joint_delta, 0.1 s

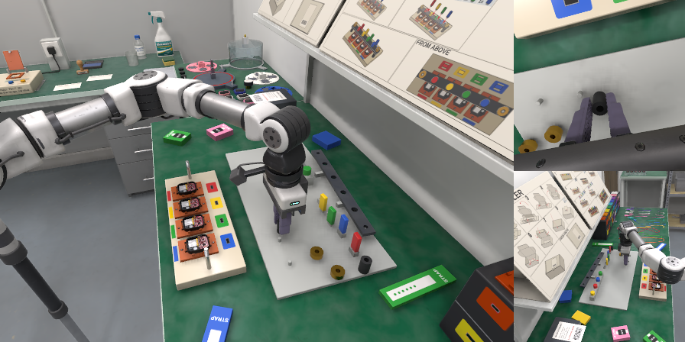R joints -30 94 87 90 86 93 120, 779 -144 32, 1 1 -100, 1 100 1, 21. Torso joints 573. Base. Camera 601 -566 506, 23 77 -59, 95 -30 -2

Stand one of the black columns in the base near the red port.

R500500500500500500500495
